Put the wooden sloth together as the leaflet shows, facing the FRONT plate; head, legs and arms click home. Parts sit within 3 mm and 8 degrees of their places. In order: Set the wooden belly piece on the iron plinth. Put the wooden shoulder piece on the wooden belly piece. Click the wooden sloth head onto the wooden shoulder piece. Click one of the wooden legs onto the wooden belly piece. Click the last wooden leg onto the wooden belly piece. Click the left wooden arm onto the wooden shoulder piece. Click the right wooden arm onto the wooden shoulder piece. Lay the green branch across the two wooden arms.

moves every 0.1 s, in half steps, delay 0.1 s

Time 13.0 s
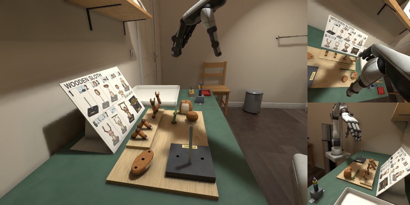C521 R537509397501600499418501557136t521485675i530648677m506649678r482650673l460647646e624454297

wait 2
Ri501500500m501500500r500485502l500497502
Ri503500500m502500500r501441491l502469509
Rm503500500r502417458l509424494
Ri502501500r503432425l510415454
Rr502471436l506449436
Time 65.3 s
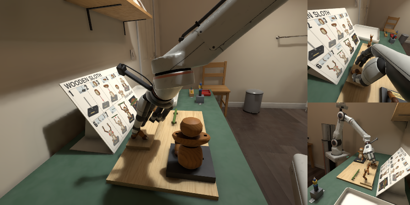C521 R481571371454588511520499598037t521537676i534594678m509596678r486557593l470555585e590458314

R504522501t500503500i500495500m500495500
R504516501t500503500m500495500
R503506500500500500500t500503500i500496500m500495500
Rt500503500i500495500m500495500
Rt500504500i500495500m500495500
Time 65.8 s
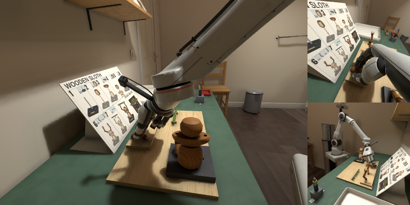C521 R481576372454588511520498598025t522541676i534587678m509588678r486557593l470555585e588459314

Rt500504500i500496500m500495500
Rt500504500i500495500m500495500
Rt500504500i500495500m499500500
Rt499504500i499500500m500501500
Rt500507498i499496498m500495498l500500499
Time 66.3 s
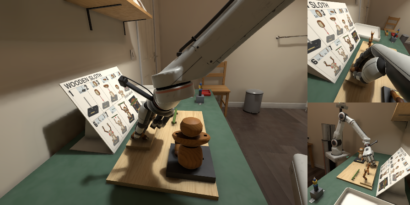C521 R481576372454588511520498598015t522546677i534581679m509584678r486557593l470555585e588459314

Rt502522492i498488495m500486494r500501497l500500497
Rt504533487i497481493m499481491r500500496l501500496
Rt504534486i496481493m498481491r500500496l501501496
Rt504536485i496481492m498480490r500500496l501501496
Rt504539483i495480492m498479490r500500496l501501496
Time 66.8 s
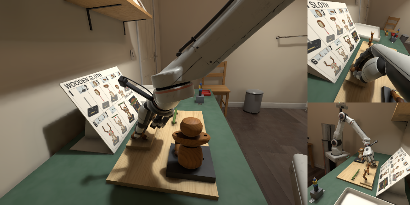C521 R481576372454588511520498598010t522549676i534580678m509582678r486557589l470556580e588459314

R504498498500500503500r500501496
R506496499501498506500r499501496l500501497
R506494499r499501496l500501497
R504490501499500502500
R504486501i497479491r500501497l500501497
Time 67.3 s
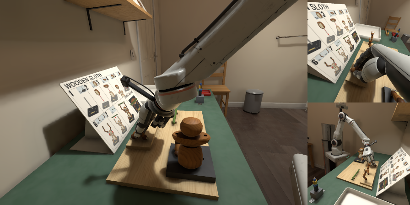C521 R481575372452587511520498598010t521550676i533580678m507582678r486558583l470558575e589458314

R503486500497500500500
R503488500
R503486500r499502499l500501499
R503488500
hold
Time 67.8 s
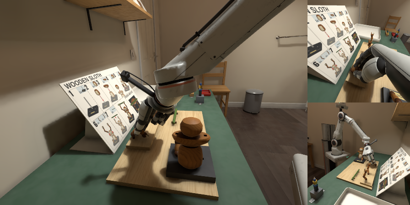C521 R481572372452587510520499598010t521550676i534580678m507582678r486560580l469559572e591458314

hold
R509474502500490500500
R516450503502476501500
R537434502500460503500
R554434498499448502500
